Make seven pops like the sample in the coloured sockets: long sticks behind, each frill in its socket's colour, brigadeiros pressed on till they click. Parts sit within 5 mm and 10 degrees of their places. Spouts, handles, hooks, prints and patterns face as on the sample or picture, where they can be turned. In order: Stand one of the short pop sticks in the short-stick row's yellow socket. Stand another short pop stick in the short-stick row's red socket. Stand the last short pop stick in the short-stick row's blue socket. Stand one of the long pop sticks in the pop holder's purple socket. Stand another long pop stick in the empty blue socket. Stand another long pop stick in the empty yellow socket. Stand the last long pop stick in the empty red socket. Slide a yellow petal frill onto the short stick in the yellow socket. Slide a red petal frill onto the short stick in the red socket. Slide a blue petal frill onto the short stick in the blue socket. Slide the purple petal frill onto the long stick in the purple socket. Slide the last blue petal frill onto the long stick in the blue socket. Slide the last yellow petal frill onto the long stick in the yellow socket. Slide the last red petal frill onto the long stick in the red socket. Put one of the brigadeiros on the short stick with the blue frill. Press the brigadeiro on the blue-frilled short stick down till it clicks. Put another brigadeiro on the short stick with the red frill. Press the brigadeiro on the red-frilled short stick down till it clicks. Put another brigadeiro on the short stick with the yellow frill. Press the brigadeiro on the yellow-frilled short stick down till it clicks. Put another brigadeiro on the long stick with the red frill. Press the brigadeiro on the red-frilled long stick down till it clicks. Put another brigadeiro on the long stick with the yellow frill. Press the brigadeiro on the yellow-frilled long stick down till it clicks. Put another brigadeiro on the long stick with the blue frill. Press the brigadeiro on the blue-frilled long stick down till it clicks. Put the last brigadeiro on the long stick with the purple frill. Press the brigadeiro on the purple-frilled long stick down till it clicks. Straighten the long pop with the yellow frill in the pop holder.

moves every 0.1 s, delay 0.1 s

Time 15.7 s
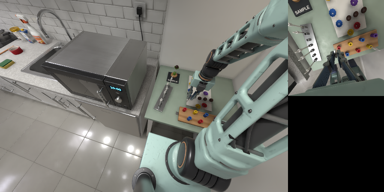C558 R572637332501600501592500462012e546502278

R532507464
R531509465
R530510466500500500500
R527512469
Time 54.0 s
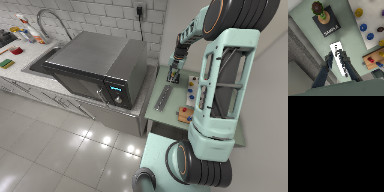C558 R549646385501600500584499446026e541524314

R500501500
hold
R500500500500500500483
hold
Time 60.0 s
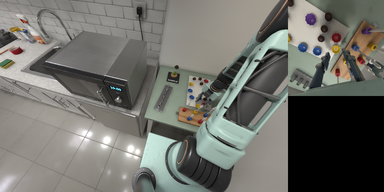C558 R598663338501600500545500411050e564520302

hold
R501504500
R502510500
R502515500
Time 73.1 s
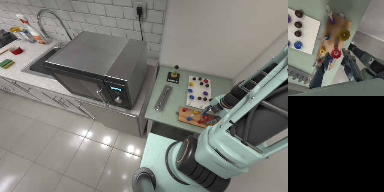C558 R593652307500600500532500405051e557506282

R500494500
R500487500
R500475500
R500465501
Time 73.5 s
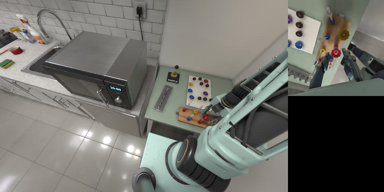C558 R593649307500600500532500405051e555505279

R500457503
R500458509
R500477525500498500500
R499499540499496500500
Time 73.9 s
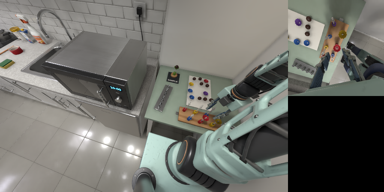C558 R593631309501600501532501405051e547500267

R499515546499491500500
R499520543500486500500
R499522541501483500500
R499524540501483500500
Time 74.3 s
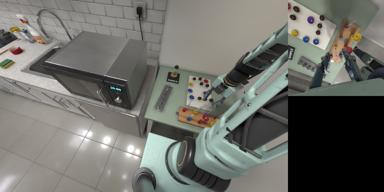C558 R593635327501600499545499410051e550504280

R499525539501483500500
R499525538501482500500
R500527536501482500500
R500529534501483500500
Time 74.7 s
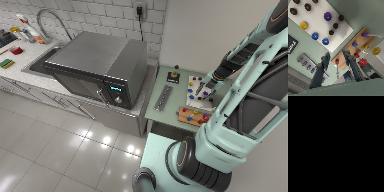C558 R593645344500600500567499425051e556512295

R500531529501486500500
R499530522501488500500
R500524513501493500500
R500516506
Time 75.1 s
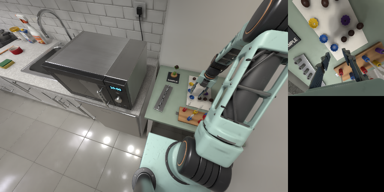C558 R592659357500600499581500442051e562523307

R500507501
hold
hold
R500500500500499500500
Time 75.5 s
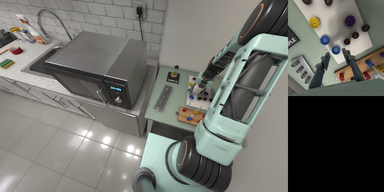C558 R593663359500600500583500444051e563526310

hold
hold
R500504499
R500509499500500499500
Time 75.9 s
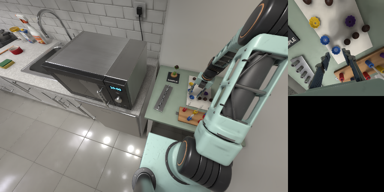C558 R592663359500600500583500444051e563526310

R500515500
R500518500
R500516500
R500511500
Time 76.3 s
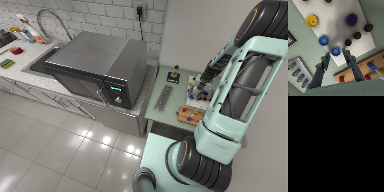C558 R593670358501600500583499444051e564530313

R500506500
R500503500
R500502500
hold
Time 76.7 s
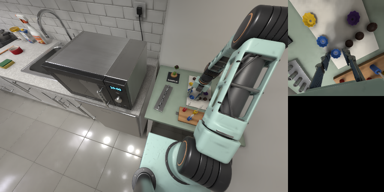C558 R593672358501600500583499444051e565531314

hold
R500499500500500500486
hold
hold
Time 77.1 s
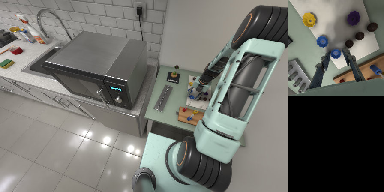C558 R593672359501600500583499444050e565532314

hold
R500499500
R500494500
R500486500500500500497
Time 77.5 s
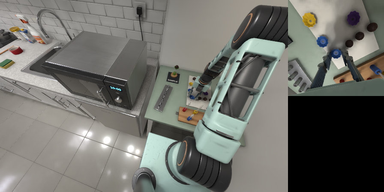C558 R593672359501600500583499444039e564531314

R500474500
R499461500
R498453498
R498450495
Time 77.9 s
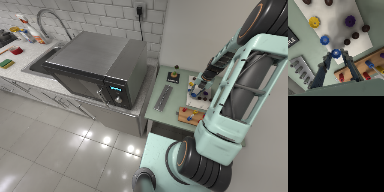C558 R592661359501600500583499444038e562525309

R496451489
R493453482500501500500
R490460471
R487469462499501501500
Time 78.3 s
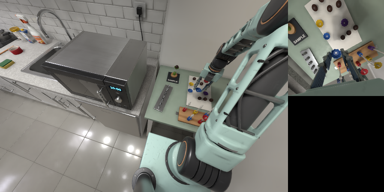C558 R590637352502600501583499444038e553509291

R485483455
R484493451499501500500
R483501451
R483507453
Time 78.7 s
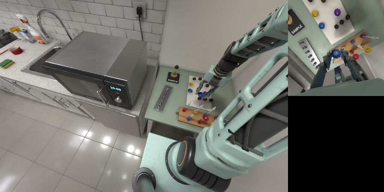C558 R584630335501600501582499443038e548503278

R486515459499501501500
R489520467
R493519481
R497515493
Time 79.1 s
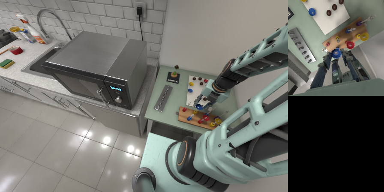C558 R577636317501600501581500442038e545500269

R500508499
hold
R500500500
hold
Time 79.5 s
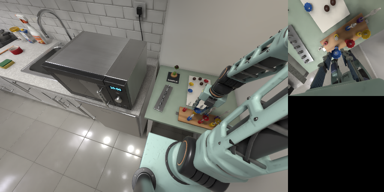C558 R577640315501600500581500442038e546500271

R500501499
R498503497
R496506495
R495510495
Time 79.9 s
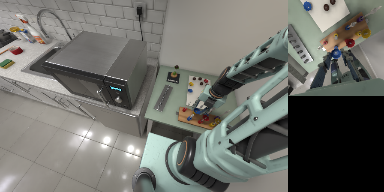C558 R576641314501600500581500442038e546500271

R496512495
R498512497500499500500
R500512499
R501512500
